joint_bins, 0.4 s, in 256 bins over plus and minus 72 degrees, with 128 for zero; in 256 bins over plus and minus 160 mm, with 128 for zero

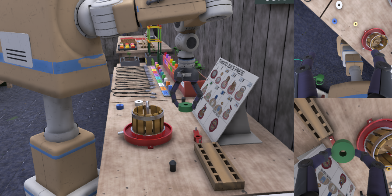R joints 104 53 -116 118 -73 0 50, 330 -345 175, 1 0 -100, -23 97 0, 47, tips 0 -32 146, 0 31 146. L joints 141 -1 -124 81 -65 55 -102, 397 105 421, 0 0 -100, 0 -100 0, 126, tips 0 75 146, 0 -74 147. Torso joints 592. Base. Camera -531 -883 533, 73 61 -31, 64 -77 -2

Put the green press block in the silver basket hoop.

140 99 130 139 132 139 126 65 128 128 128 128 128 128 128 128 128 128 128 128 128 255 128 128 128 128 128 128 128 128 128 128
